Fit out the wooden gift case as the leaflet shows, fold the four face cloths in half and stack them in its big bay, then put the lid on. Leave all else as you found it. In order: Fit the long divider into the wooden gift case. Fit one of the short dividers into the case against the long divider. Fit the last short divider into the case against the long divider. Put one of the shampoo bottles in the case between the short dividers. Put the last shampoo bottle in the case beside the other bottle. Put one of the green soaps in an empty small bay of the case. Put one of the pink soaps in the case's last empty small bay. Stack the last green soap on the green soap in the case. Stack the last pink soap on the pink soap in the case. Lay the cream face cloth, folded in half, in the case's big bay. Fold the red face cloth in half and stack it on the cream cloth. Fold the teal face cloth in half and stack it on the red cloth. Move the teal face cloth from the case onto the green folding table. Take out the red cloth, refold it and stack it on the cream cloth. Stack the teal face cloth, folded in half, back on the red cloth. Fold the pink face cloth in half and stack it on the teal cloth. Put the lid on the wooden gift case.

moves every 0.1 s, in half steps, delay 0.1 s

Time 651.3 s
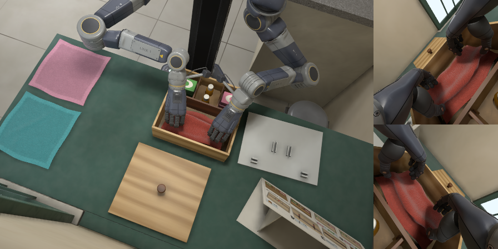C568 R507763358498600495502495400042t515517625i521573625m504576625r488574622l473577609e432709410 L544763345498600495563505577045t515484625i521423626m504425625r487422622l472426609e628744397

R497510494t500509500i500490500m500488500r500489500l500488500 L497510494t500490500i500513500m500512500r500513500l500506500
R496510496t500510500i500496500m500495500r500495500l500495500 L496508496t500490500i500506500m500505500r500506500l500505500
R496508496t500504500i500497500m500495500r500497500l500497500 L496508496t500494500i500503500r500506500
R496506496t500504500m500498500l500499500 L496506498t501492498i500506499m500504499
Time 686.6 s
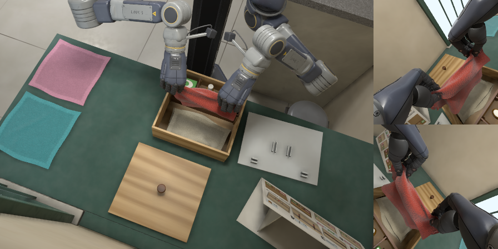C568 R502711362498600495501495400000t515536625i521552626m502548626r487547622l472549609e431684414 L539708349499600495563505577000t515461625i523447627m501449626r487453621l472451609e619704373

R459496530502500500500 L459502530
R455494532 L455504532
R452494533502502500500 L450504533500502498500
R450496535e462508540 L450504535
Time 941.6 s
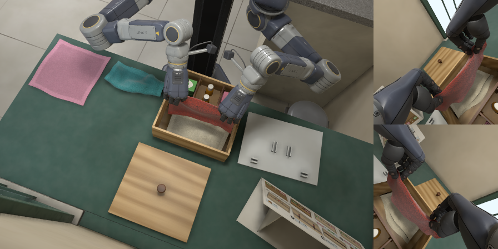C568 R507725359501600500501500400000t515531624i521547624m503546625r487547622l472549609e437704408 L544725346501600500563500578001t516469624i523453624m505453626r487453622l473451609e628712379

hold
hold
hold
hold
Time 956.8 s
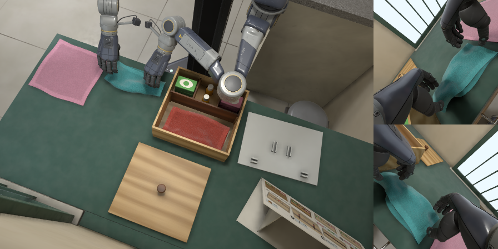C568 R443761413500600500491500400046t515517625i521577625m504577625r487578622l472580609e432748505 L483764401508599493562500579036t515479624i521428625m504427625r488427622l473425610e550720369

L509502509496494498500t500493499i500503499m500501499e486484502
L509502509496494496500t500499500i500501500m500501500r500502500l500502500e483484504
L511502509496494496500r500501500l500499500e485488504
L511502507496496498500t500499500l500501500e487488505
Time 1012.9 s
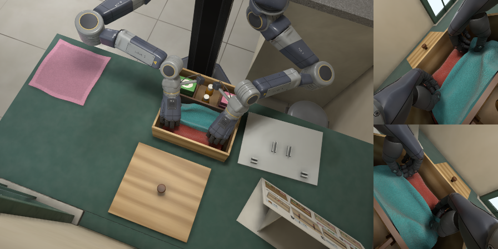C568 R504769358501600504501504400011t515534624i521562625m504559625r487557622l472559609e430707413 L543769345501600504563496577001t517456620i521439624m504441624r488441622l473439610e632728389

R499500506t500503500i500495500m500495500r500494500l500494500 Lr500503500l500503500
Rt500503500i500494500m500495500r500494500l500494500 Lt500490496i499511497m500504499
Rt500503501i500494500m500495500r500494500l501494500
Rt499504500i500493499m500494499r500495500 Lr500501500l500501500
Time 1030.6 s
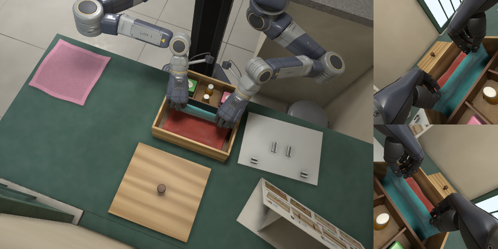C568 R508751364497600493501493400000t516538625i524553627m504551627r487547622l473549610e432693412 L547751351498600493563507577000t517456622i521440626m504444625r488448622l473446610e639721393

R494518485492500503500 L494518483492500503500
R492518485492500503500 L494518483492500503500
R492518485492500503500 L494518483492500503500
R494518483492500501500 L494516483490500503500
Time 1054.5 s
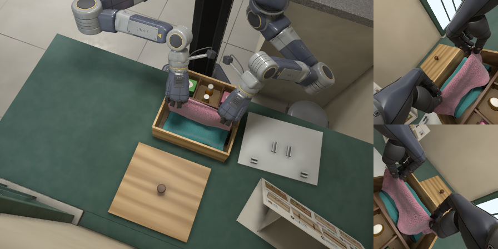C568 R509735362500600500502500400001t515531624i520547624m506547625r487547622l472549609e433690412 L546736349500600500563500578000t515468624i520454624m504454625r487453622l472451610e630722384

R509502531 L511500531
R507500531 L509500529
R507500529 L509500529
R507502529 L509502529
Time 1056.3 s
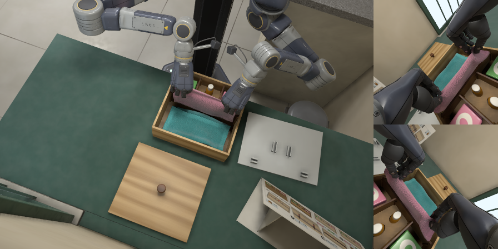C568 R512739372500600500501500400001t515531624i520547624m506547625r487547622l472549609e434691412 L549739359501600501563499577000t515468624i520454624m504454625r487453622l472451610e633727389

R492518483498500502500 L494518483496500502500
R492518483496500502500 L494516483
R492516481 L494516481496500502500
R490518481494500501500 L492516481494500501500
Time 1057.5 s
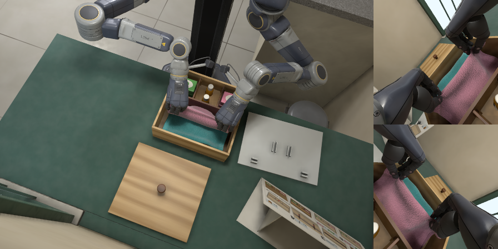C568 R508752359496599487501487401001t515531624i520547625m503547625r487547622l472549609e433697411 L545752346496599488563512577000t516468624i520453624m504454625r487453622l472451610e631737394

R494520485490500503500 L496518485490500503500
R494520485490500503500 L496518485488500503500
R494520485490500503500 L494518485488500503500
R493520487487500505500 L494520485490500503500
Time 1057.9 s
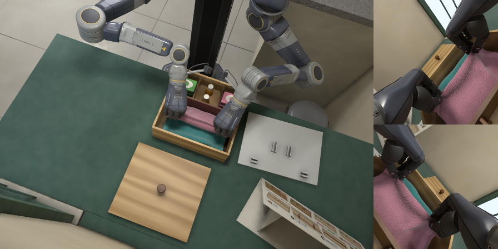C568 R506756355493598480502480402001t515531624i520548625m503547625r487547622l472549609e433700411 L543756342493598480563520575000t516468624i520453624m504454625r487453622l472451610e631742397

R493520487487500505500 L495520487489500505500
R494518485487500505500 L496518485485500504500
R494514485485500504500 L496514485483500504500
R491510487483500506500 L493508487483500506500e497518528
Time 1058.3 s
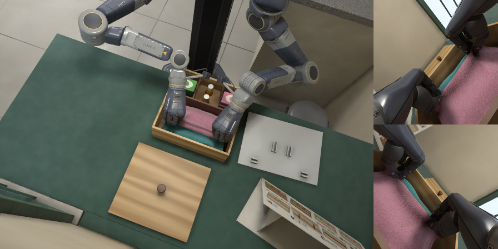C568 R505760351490595471503471404001t515531624i520548625m503547626r487547622l472549609e434703410 L542760338490595471562529573000t515467624i520453624m504454625r487453622l472451610e630748403

R493504489483500506500 L495504489483500506500
R495498491485500504500 L495500491485500504500
R497496494490500503500 L497496494490500503500
R496496498494500501500
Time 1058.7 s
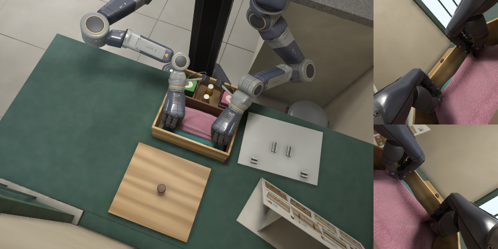C568 R504760348487591461504461408001t515531624i520548625m503547626r487547622l472549609e435705410 L541760335487591461561539569000t515467623i520453624m504454625r487453622l472451610e629751407

L500498500
hold
L500498502
Rt503524492
Rt502520494i500491496m501497497r500502500l500503501 L500498502498500502500t502482494i500508496m501502498r500497500l500497500
R500498502500500502500t501511498i501502499m501505499r500508500l500506501 Lt500490499i501498500m500494500r500492500l500495500
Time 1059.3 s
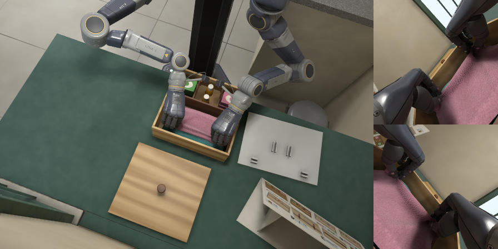C568 R504760348487591460504460408001t515531624i520548625m503547626r487547622l472549609e435705410 L541760335487591461561539569000t515467623i520453624m504454625r487453622l472451610e629752408

R501498506t500500501i501513502m501514500r500514500l500514501 L501498506t499501501i501486502m500486501r500486500l499485501
R503498510502500500500t500504501i500510501m500509500r501508500l500508500e500490498 L503498510502500500500t499499501i500489501m500490500r500492500l500494500
R503498512504500498500t500493501i500518500m500515500r501510500l500509500 L502498514504500498500t499510501i500484499m500486499r501492499l499487500
R503496512504500498500t500498500i500505499m500504500r500503500l500504499 L502496514506500499500t500502500i500496499m500496499r500497500l501497499
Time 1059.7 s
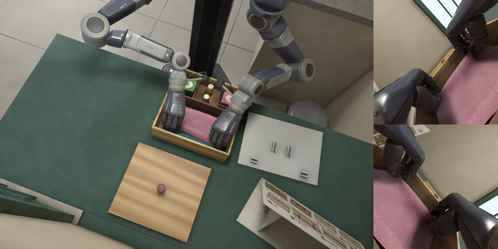C568 R504760349486591461504461408010t515534625i521559626m504559626r488559622l472560610e435703409 L542760336486591461561539569009t515465624i521441626m504442625r487441622l472440610e629752409

R503496512504500498500t500490500i500509499m500509500r500509500l501508500 L501496512506500499500t500509500i500492499m500491500r500490500l501491499
R503496510504500496500t500498500i500499500m500501500r500504500l500505500 L501496510504500498500t500503500i500499500m500497501r500494500l501496499
R503496510506500497500t500490500i500508500m500509500r500510500l500511500 L501496510506500497500t500511500i500490500m500489500r500490500l500489500
R503494510508500497500t500498500i500501500m500502500r500503500l500504500 L503494510506500497500t500503500i500498500m500497500r500497500l500496500
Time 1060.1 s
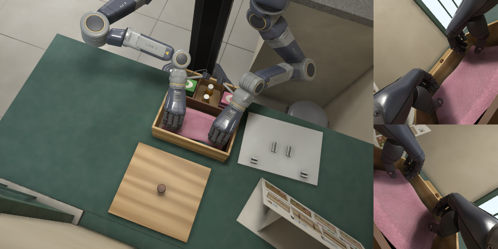C568 R505759351488593465503465406025t515527625i521567626m504567626r488567622l473568610e435703410 L542760338487593465561535571025t515473625i521433625m504433625r488433621l473432609e630750407

R501492508508500497500t500490500i500510500m500510500r500510500l500510500 L503492508508500497500t500510500i500490500m500490500r500490500l500490500
R501492508508500497500t500492500r500508500l500508500 L501490506508500497500r500492500l500492500
R501492506506500499500 L499492506506500497500t500507500
R500494504504500498500 L500494504504500498500
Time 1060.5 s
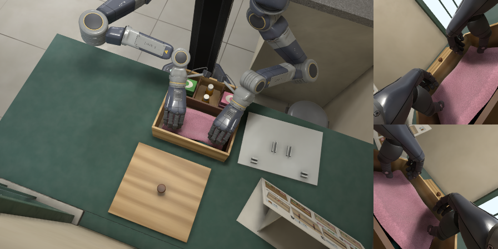C568 R505758353490595471503471404044t515517625i521577626m504577626r488577622l472579610e434702410 L543758340489595470562530573044t515483625i521423625m504423625r488423621l473420609e630747403

hold
hold
hold
R500486500506500499500i500501500m500501500r500501500l500501500 L500484502506500499500i500499500m500499500r500499500
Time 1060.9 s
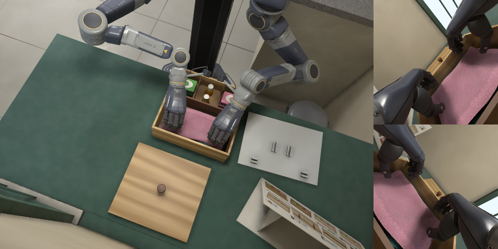C568 R505758353490595472502472404047t515515625i521578626m504578626r488578622l472581609e434702410 L543758340490595472562528573047t515485625i521422625m504422625r488422621l473419609e631747403

R498472500510500497500t500499500 L500468500510500497500t500501500l500499500
R496462498513500495500e493472507 L498456498513500495500m500499500r500499500
R496456496515500494500i500501500e497466506 L496452496515500494500r500499500
R497452494519500494500 L497452494519500492500
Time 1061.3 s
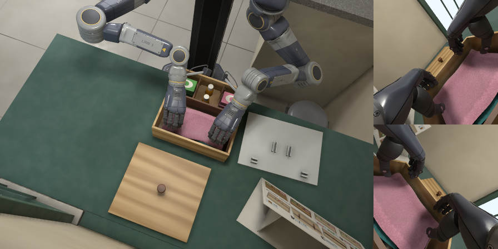C568 R505752352493598480502480402049t515515625i521578626m504579626r488579622l472581610e433696411 L543751340492598479563521575049t515485625i521421625m504421625r488421621l473418609e630738393

R495452493519500494500 L495452493519500492500
R495452493517500494500 L493452493517500494500
R493454493515500494500 L493454493515500496500
R492460495513500495500 L494460495513500495500e486456466
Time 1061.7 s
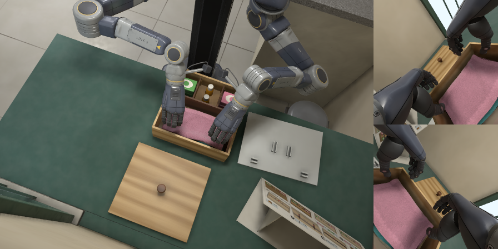C568 R505742351497600493501493400049t515515625i521579626m504579626r488579622l472581610e432692412 L542741338497600493563507577049t515485625i521421625m504421625r488420621l473418609e626726382

R494470497508500497500e502484502 L494468497508500497500e487462474
R498482500504500498500 L496480500504500498500
hold
hold
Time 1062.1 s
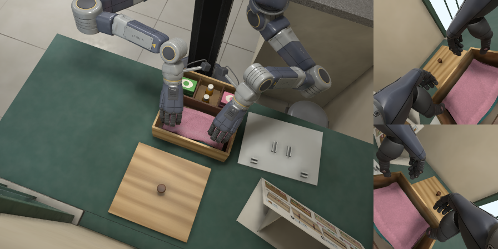C568 R504736350499600499501499400049t515515625i521579626m504579626r488579622l472581610e433689413 L541735337499600499563501577049t515485625i521421625m504421625r488420621l473418609e624721379

hold
hold
R491500511500498500500 L489500491i500499500
R482500520500496500500 L476498479t500501500m500499500r500499500l500499500
R471498529500494498500 L459500467
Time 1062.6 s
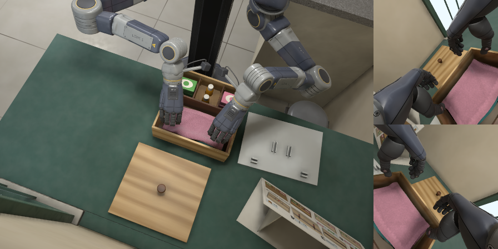C568 R503737351499600499502499400049t515515625i521579626m504579626r488579622l472581610e430690414 L540736336499600499564502577049t515485625i521421625m504421625r488420621l473418609e622721377

R464496534500492498500 L448502458t500502500i500499500m500498500r500498500l500499500
R461496540502492500500 L443504452500500498500i500499500r500499500
R461496544502492500500e461500546 L441502449t500502500i500498500r500499500l500499500e445482466
R461494544500492500500e460502552 L439502449500498500500m500499500r500499500e443480470
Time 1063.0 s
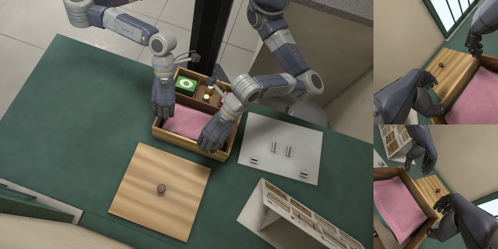C568 R495736359500600499508499400049t515515625i521579626m504579626r488579622l472581610e422691424 L529737326500600500564500577052t515487625i521420625m504419625r487419621l473417609e611717369

R461494544500490500500e462506552 L439502449i500498500m500499500l500498500e439482471
R463496544502490500500e464510552 L439504447r500499500l500499500e434484475
R463498544502492498500e468512555 L439506447t500501500m500499500r500498500l500499500e434486479
R467496547502492498500 L443510448i500499500m500499500
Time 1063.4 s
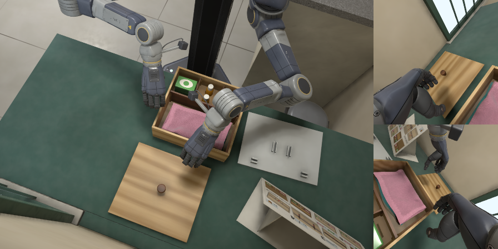C568 R487735368500600500514500401049t515515625i521579626m504579626r488579622l472581610e414693436 L515738314501600500563499578055t515488625i521418625m504418625r487418621l473415609e597713364

R471496549500490500500 L447516450r500499500
R474498552500490500500 L451524450500500502500
R478500552502492500500 L453534453
R480500552502492500500 L457544453
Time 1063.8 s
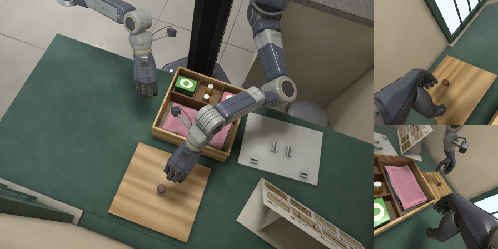C568 R480735379501600500521500402049t515515625i521579626m504579626r488579622l472581610e408696449 L504742303500600501563499578056t515489625i521417625m504417625r487416621l473415609e583713362

R482500552500492500500e486512559 L463548456498500500500
R482500552500492500500 L470552463
R484500551500492500500 L475554471
R485500547502492500500 L484554480
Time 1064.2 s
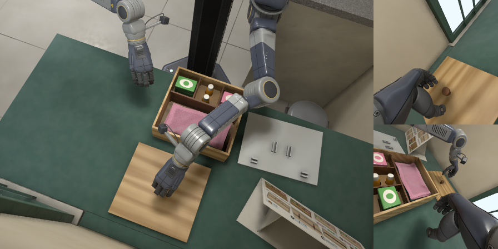C568 R476735390501600500527500404049t515515625i521579626m504579626r488579622l472581610e405700462 L495753294501600501563499577056t515489625i521417625m504417625r487416621l473415609e570715363

R488500541502492500500 L491552487
R490498537500494500500 L497550494
R490498533500494500500 L500546498
R491500527 L502538500
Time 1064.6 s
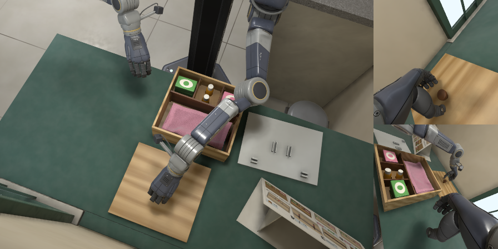C568 R473735398501600500532500405049t515515625i521579626m504579626r488579622l472581610e405704473 L493765291501600501563499577056t515489625i521417625m504417625r487416621l473415609e566719364

R496500522502496500500 L502528502
R499498512 L502514502
hold
hold
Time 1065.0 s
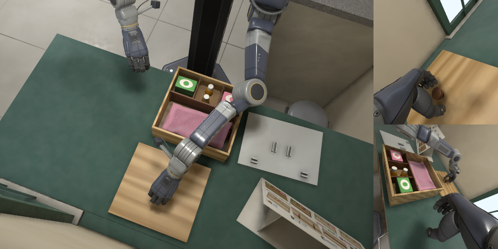C568 R472735402501600500534500406049t515515625i521579626m504579626r488579622l472581610e405705476 L493770291501600500563499577056t515489625i521417625m504417625r487416621l473415609e566721365

L504498502
hold
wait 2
R502500500
R504500500 L504498500
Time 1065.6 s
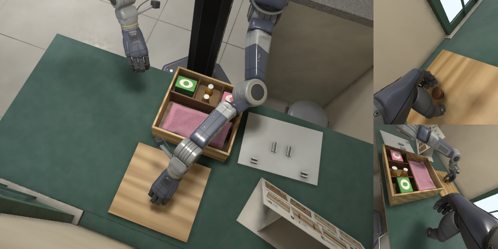C568 R472735402501600501534500406049t515515625i521579626m504579626r488579622l472581610e405705476 L493770291501600500563499577056t515489625i521417625m504417625r487416621l473415609e566721365

Le500492498
Re500494498
hold
hold
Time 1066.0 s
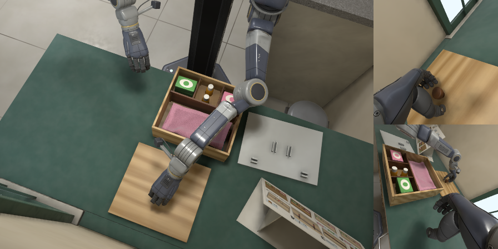C568 R472735402501600501534500406049t515515625i521579626m504579626r488579622l472581610e405704476 L493770291501600500563499577056t515489625i521417625m504417625r487416621l473415609e567720364

L502498504500500502500t500499500i500501500r500505500l500505500
L500498504t501491499i500505500m500503499r500506500l500506500
Lt500497500i500504500m500503500r500503500l500502500
Lt500496500i500505500m500505500r500505500l500504500
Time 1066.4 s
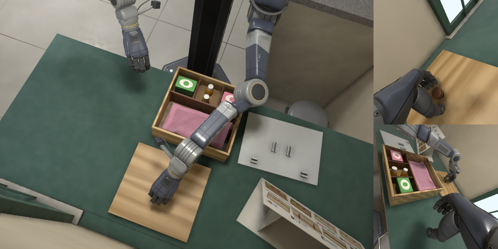C568 R472735402501600501534500406049t515515625i521579626m504579626r488579622l472581610e405705476 L493770291500600500563500577048t515483624i521421625m504420625r487421621l473420609e567720364

L502496502t500497500i500505500m500504500r500505500l500504500
Li500505500m500505500
Lt500499500i500501500m500502500l500502500
Lt501487498i500507499m500504499
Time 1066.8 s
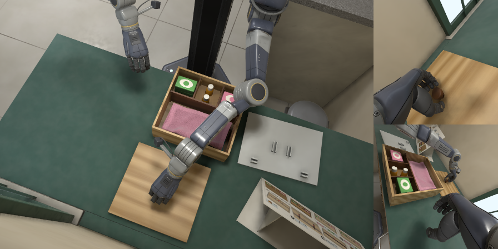C568 R472735402501600501534500406049t515515625i521579626m504579626r488579622l472581610e405705476 L493770291500600500563500577041t515481624i521426625m504425625r487426621l473424609e567720364

Lt500498500i500501500m500502500
Lt500492499i500505500m500503500
Lt499505501i500498501m500500501
Lt499499500i500503500m500503500r500504500l499503500
Lt500498501i500505500m500507500r500510500l499510500
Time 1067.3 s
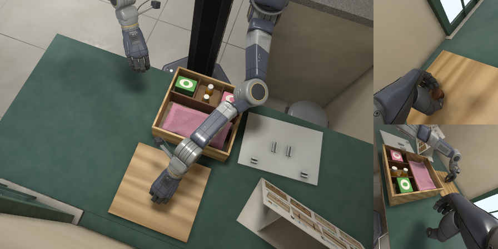C568 R472735402501600501534500406049t515515625i521579626m504579626r488579622l472581610e405705476 L493770291500600500563500577033t515477624i521429626m504427625r487427621l473425609e567720364

Lm500505500r500505500l500510500
Lt500497500i500505500m500505500r500505500l500505500
Lt500498500i500501500m500501500r500504500l500503500
Lt501488497i500507498m500503499l500502500
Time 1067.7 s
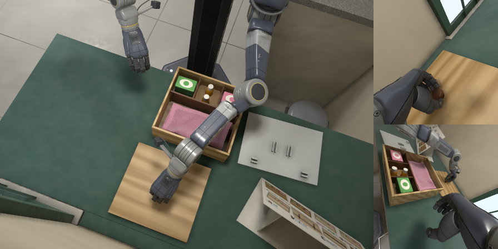C568 R472735402501600501534500406049t515515625i521579626m504579626r488579622l472581610e405705476 L493770291500600500563500577026t515474625i521432626m504432626r487435622l472433609e567720364

L504500504t502475492i499513496m500506498
Lt503469488i499517495m501509497
Lt503473489
Lt503474490i499517495m501510497r500502500l500502500
Lt502476491
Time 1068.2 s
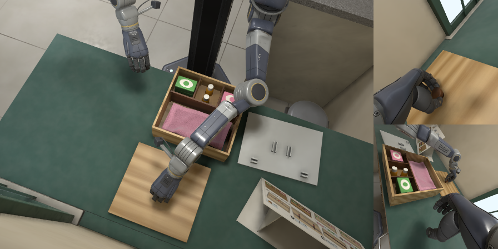C568 R472735402501600501534500406049t515515625i521579626m504579626r488579622l472581610e405705476 L493770291500600500563500577022t515470624i521433626m504432625r487439621l473437609e567720364

Lt502478492i499516495m500509497
Lt502480493i499515496
Lt501481494i499514496m500508497
Lt501482494i499513496
Lt502479493i499515496
Lt503468486i499521493m501512496
L502498502500502500500t504466485
L502492502t504465484i499523492m501513495r500501500l500501500
L502484502500500500500
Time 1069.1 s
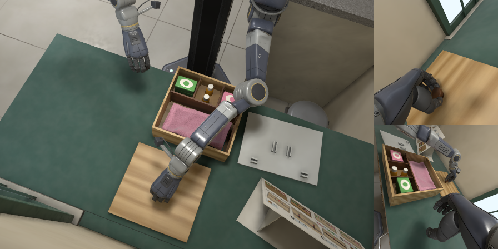C568 R472735402501600501534500406049t515515625i521579626m504579626r488579622l472581610e405705476 L493770291500600500564500577022t515470624i521433626m503433625r487439621l473437609e567720364

L502472502
L502462502
L502456502
L502452502
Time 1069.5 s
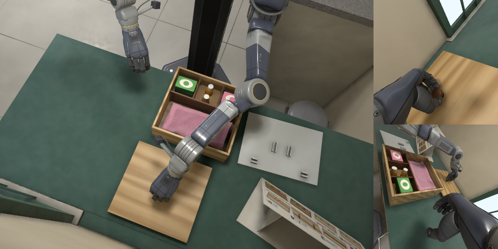C568 R472735401501600501534500406049t515515625i521579626m504579626r488579622l472581610e405705476 L493763291500600500564500577021t515469624i522433626m503433625r487440621l473438609e568718363

L502452502
L502450502
L502452504
L503452506
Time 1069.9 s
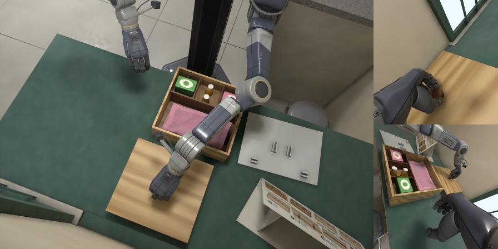C568 R472735401501600501534500406049t515515625i521579626m504579626r488579622l472581610e405705476 L493754291500600500564500577021t515469624i522433626m503433625r487440621l473438609e568713363

L505454509
L505452509
L505454511e502472496
L505456511t503466485m501514495
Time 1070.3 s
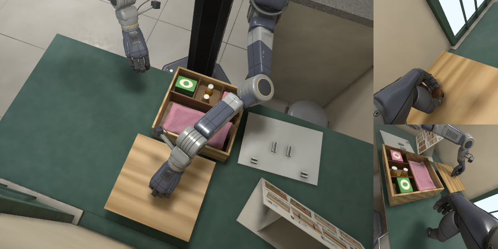C568 R472735401501600501534500406049t515515625i521579626m504579626r488579622l472581610e405705476 L493745292500600500564500577021t515469624i522433626m503433625r487440621l473438609e569709362

L507458509
L507462509
L505470509
L503476508
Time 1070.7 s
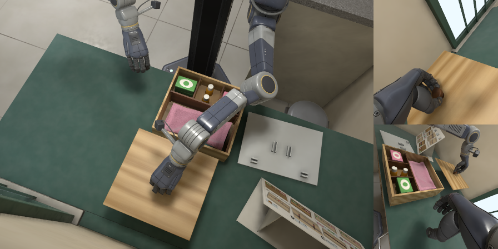C568 R472735401501600501534500406049t515515625i521579626m504579626r488579622l472581610e405705476 L494737294500600500564500577021t515469624i522433626m503433626r487440621l473438609e570705362

hold
hold
hold
L511496513
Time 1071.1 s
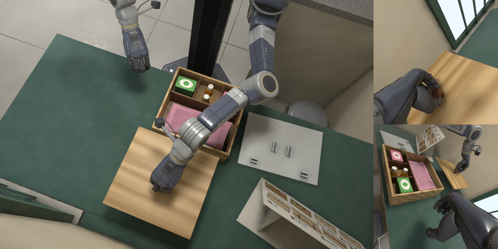C568 R472735401501600501534500406049t515515625i521579626m504579626r488579622l472581610e405705476 L494736294500600500564500577021t515469624i522433626m503433626r487440621l473438609e570705362

L518494524
L524494535
L526496543498500500500
L527498549
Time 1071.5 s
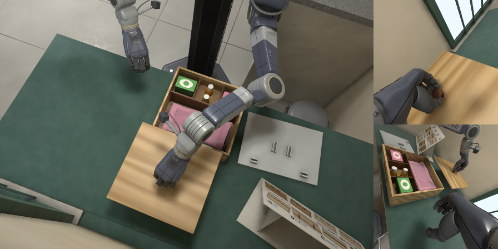C568 R472735401501600501534500406049t515515625i521579626m504579626r488579622l472581610e405705476 L498736301500600499564501577021t515469624i522433626m503433626r487440621l473438609e579708361

L528496555e550512503
L532496560500498500500e550508503
L534498562e551514508
L534498562e547516509
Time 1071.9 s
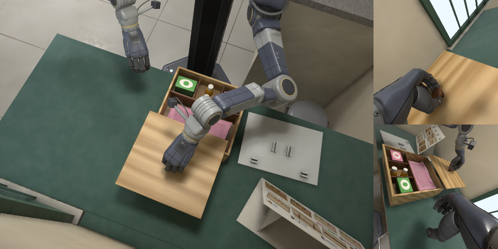C568 R472735402501600501534500406049t515515625i521579626m504579626r488579622l472581610e405705476 L505736313500600499563501578021t515469624i522433626m503432626r487440621l473438609e590711362

L533496564e545514511
L535498564e541512510
L533496564500498500500e543512513
L533498564t505467486m501515494e537510512
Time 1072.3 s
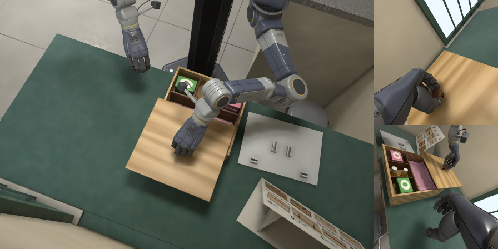C568 R472735401501600501534500406049t515515625i521579626m504579626r488579622l472581610e405705476 L512736327499600498562502578021t514469624i522433626m503432626r487440621l473438609e600714365

L533496564e535508512
L533496564500500500500e537512514
L534496562e533506514
L532498562
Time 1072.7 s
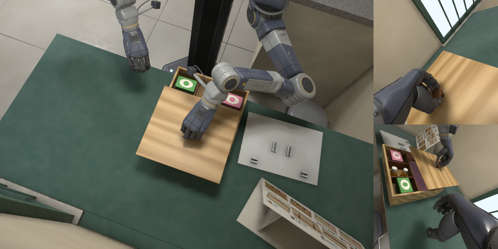C568 R472735401501600501534500406049t515515625i521579626m504579626r488579622l472581610e405705476 L519736340499600498562503578021t516470624i522434626m503433626r487440621l473438609e608716368

L530500562
L528502557
L526506555
L523508551
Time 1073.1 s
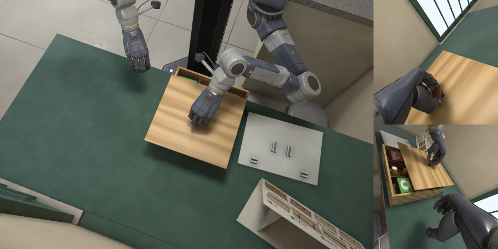C568 R472735401501600501534500406049t515515625i521579626m504579626r488579622l472581610e405705476 L525737353499600498562503578021t516470624i522434626m503433626r487440621l473438609e614719371

L521508549e517504512
L518506542e517502510
L516506538e511504507
L513506530e507506507
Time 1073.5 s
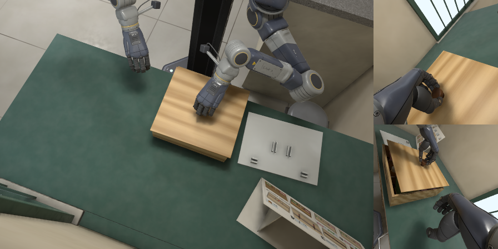C568 R472735402501600501534500406049t515515625i521579626m504579626r488579622l472581610e405705476 L529740362499600498562502578021t516470624i522434626m503433626r487440621l473438609e617721374

L510502523e506504505
L506498515e504500502
L503498506
hold
